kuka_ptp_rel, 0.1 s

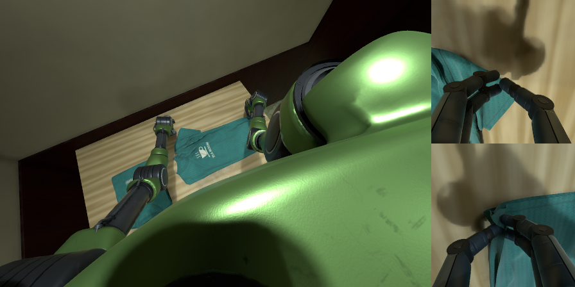R joints 44 17 60 20 -57 132, 443 -550 42, -22 1 -97, -97 6 22, 0, tips 0 -8 144, 12 4 146, -12 5 146. L joints -24 27 46 -11 -35 -163, 621 -12 59, -3 0 -100, 97 -24 -3, 0, tips 0 3 144, 12 -14 146, -12 -8 147. Torso joints 795. Base. Camera 83 -32 975, 31 -19 -93, -52 -85 0

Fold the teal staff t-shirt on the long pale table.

L: PTP_REL {A1 -0.12, A2 -0.90, A3 1.47, A4 0.25, A5 -0.57, A6 -0.38}
L: GRIP(33.2)
L: SET_thumb({thumb_x 0.0, thumb_y 7.1, thumb_z -0.1})
L: SET_index({index_x 0.0, index_y -4.1, index_z 0.1})
L: SET_middle({middle_x 0.0, middle_y -6.1, middle_z -0.4})
